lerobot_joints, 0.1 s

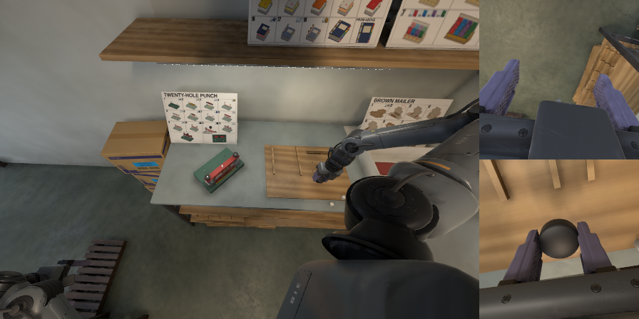R joints 63 122 -119 117 -37 -8 -43, 65 -576 77, 0 0 -100, -86 -51 0, 44. L joints 34 6 -4 74 22 -110 14, 603 303 151, 0 0 -100, 58 -82 0, 94. Torso joints 572. Base. Camera 199 -57 811, 30 -44 -85, -82 -57 0
{"right_j1.pos": 63.1, "right_j2.pos": 121.5, "right_j3.pos": -118.7, "right_j4.pos": 117.1, "right_j5.pos": -36.9, "right_j6.pos": -8.2, "right_j7.pos": -43.1, "right_grip.pos": 47, "left_j1.pos": 34.5, "left_j2.pos": 6.3, "left_j3.pos": -3.7, "left_j4.pos": 74.1, "left_j5.pos": 21.7, "left_j6.pos": -109.7, "left_j7.pos": 14.1, "left_grip.pos": 100, "t1.pos": 571.8, "forward.pos": 0.0, "left.pos": 0.0, "turn_left.pos": 0.0}

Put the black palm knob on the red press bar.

{"right_j1.pos": 61.4, "right_j2.pos": 120.7, "right_j3.pos": -110.2, "right_j4.pos": 122.2, "right_j5.pos": -43.5, "right_j6.pos": -9.5, "right_j7.pos": -49.5, "right_grip.pos": 37, "left_j1.pos": 34.5, "left_j2.pos": 6.2, "left_j3.pos": -3.6, "left_j4.pos": 73.8, "left_j5.pos": 21.7, "left_j6.pos": -109.4, "left_j7.pos": 14.1, "left_grip.pos": 100, "t1.pos": 573.5, "forward.pos": 0.0, "left.pos": 0.0, "turn_left.pos": 0.0}
